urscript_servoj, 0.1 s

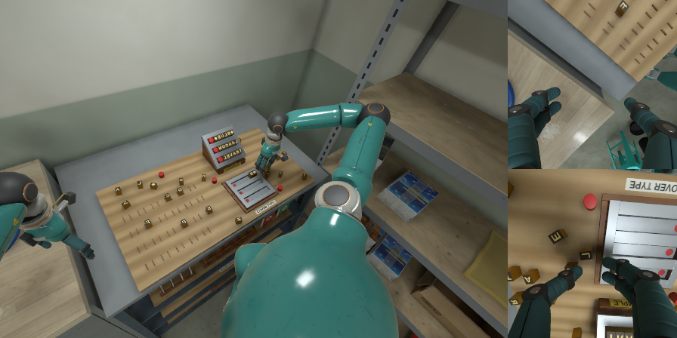R joints 80 108 -80 121 -83 69 129, 350 -432 922, 1 -1 -100, 15 99 -1, 27, tips 0 -23 145, 12 22 147, -12 21 147. L joints 106 64 -79 88 -76 91 -113, 525 220 1032, 0 0 -100, -94 -33 0, 93, tips 0 56 145, 12 -54 147, -12 -54 147. Torso joints 463. Base. Camera 82 196 1657, 30 -59 -75, -80 -58 14
servoj([1.3890, 1.8867, -1.4010, 2.1074, -1.4418, 1.2045, 2.2585]) # right
rq_move(199) # right
set_thumb([0.000, -0.023, 0.145]) # right
set_index([0.012, 0.022, 0.147]) # right
set_middle([-0.012, 0.021, 0.147]) # right
servoj([1.8495, 1.1160, -1.3826, 1.5413, -1.3349, 1.5860, -1.9781]) # left
rq_move(68) # left
set_thumb([0.000, 0.056, 0.145]) # left
set_index([0.012, -0.054, 0.147]) # left
set_middle([-0.012, -0.054, 0.147]) # left
set_torso([0.463])
set_base([0.000, 0.000, 0.0000])

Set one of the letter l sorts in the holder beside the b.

servoj([1.3635, 1.9205, -1.4013, 2.1103, -1.4374, 1.1864, 2.4694]) # right
set_thumb([0.000, -0.023, 0.146]) # right
set_middle([-0.012, 0.022, 0.146]) # right
rq_move(66) # left
set_index([0.012, -0.055, 0.147]) # left
set_middle([-0.012, -0.055, 0.147]) # left
set_base([0.000, 0.000, -0.0001])
